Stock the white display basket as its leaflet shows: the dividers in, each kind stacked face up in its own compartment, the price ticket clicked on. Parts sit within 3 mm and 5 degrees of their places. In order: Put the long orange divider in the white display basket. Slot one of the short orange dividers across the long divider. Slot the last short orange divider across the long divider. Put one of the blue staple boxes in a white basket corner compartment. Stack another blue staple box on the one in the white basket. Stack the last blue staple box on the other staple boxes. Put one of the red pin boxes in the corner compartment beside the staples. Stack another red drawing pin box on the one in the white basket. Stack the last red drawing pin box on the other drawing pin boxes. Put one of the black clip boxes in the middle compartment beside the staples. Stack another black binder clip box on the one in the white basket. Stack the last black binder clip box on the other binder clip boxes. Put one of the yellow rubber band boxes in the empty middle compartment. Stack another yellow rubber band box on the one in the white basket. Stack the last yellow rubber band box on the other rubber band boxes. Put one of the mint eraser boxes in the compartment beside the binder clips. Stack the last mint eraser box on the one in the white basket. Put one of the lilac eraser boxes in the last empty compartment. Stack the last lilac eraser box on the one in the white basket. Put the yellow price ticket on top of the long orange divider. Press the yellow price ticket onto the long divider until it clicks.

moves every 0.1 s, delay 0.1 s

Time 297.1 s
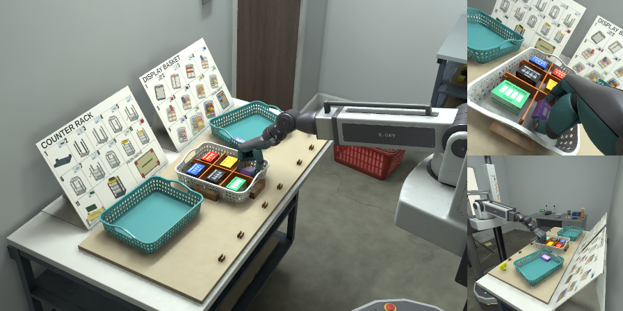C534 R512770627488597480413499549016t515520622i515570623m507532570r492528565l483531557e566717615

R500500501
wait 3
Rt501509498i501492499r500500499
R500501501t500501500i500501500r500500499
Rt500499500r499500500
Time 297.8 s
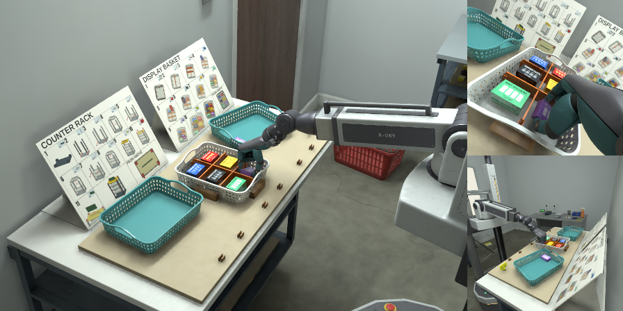C534 R512770627488597480413499549016t515520622i515570623m507532570r492528565l483531557e566717615

R500501501r499500500
R500501502t500499500i500499500r500500499
R500501502t500499500i500501500r500500499
R500501501t500496500i500504500
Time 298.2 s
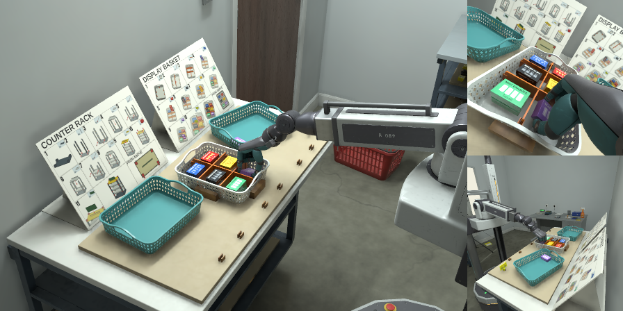C534 R512771627488597480413499549019t515518622i515572623m507532570r492528565l483531557e566718615

hold
Rt500498500i500503500m500500503r500500503l500500503
Rt500502500i500502500m500502511l499500505
R501500501r500500503
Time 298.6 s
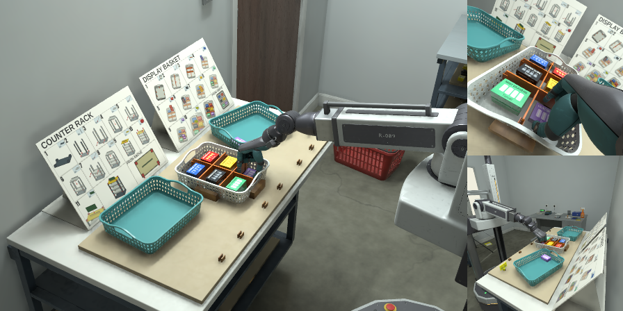C534 R512771627488597480413499549023t515515622i515575623m507532570r492528566l483531557e566718615

R501499501i500502500r500500503
Rt500502500r500501503l500500502
R500498501t500502500l500501502
Rr500502503l500500504
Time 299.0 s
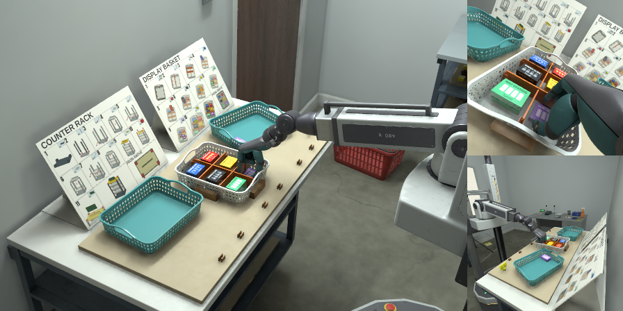C534 R513771627488597480413499549023t515517622i515576623m507534581r492528571l482531562e566718615

Ri500501499
Ri500501499
hold
hold
